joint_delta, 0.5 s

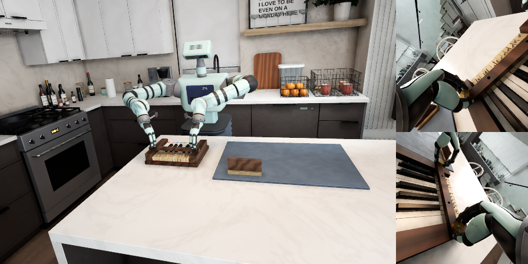R joints 82 50 -70 81 99 -60 26, 616 -118 994, 0 1 -100, 77 64 0, 18, tips 12 24 104, 21 55 105, 6 55 105. L joints 98 47 -92 88 83 -71 96, 612 109 994, 0 -1 -100, -100 -5 0, 17, tips 18 -25 104, 20 -54 105, 5 -55 104. Torso joints 262. Base. Camera 1672 481 1450, -90 -30 -33, -29 95 -8

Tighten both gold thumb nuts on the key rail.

R519504470532427490659485t509524491i497486495m499488495 L482523521505499557373484t488476490i498508497m500509496 B500500500
